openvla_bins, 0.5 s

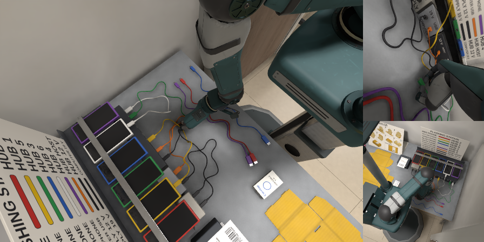R 28 -4 759, -22 1 98, -76 63 -18, 1, tips 18 35 105, 18 60 107, 7 43 68. Base. Camera 719, -5 -31 -95

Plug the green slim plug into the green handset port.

132 132 127 74 182 198 0 128 128 128 128 128 128 128 128 128 128 128 128
